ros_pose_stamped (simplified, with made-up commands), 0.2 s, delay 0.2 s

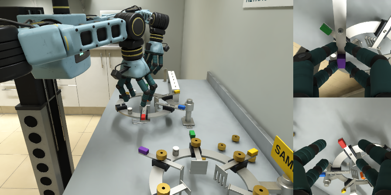R 363 -260 198, 8 13 -99, -86 52 0, 49, tips 19 -32 131, 19 33 131, -19 32 131, -19 -32 131. L 401 58 196, -17 -15 -97, 68 -73 0, 6, tips 19 10 130, 19 -13 131, -19 -12 130, -19 11 130. Base. Camera 408 -861 452, -3 92 -39, 100 3 0
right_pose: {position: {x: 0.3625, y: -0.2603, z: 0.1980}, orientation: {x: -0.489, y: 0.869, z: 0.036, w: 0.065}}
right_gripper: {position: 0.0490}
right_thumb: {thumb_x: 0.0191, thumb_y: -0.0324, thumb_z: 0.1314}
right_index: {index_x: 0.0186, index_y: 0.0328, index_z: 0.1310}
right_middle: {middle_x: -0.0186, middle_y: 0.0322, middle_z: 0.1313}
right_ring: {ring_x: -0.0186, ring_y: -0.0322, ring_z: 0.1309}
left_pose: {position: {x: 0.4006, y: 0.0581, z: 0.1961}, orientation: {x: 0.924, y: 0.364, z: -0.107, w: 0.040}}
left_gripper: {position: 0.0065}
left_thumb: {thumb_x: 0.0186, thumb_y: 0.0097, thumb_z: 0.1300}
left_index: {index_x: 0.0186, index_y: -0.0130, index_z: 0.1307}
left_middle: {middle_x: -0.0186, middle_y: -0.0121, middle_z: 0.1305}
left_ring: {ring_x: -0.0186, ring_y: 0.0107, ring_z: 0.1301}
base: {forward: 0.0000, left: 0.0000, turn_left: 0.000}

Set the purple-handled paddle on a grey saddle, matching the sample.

right_pose: {position: {x: 0.3625, y: -0.2613, z: 0.1978}, orientation: {x: -0.489, y: 0.869, z: 0.037, w: 0.066}}
right_thumb: {thumb_x: 0.0191, thumb_y: -0.0329, thumb_z: 0.1309}
right_index: {index_x: 0.0186, index_y: 0.0325, index_z: 0.1310}
right_middle: {middle_x: -0.0186, middle_y: 0.0318, middle_z: 0.1309}
right_ring: {ring_x: -0.0186, ring_y: -0.0325, ring_z: 0.1310}
left_pose: {position: {x: 0.3166, y: -0.0326, z: 0.2190}, orientation: {x: 0.991, y: -0.054, z: -0.119, w: -0.010}}
left_gripper: {position: 0.0000}
left_thumb: {thumb_x: 0.0185, thumb_y: -0.0228, thumb_z: 0.1072}
left_index: {index_x: 0.0186, index_y: 0.0329, index_z: 0.0908}
left_middle: {middle_x: -0.0186, middle_y: 0.0322, middle_z: 0.0909}
left_ring: {ring_x: -0.0186, ring_y: -0.0322, ring_z: 0.0917}
base: {forward: 0.0001, left: -0.0001, turn_left: 0.000}
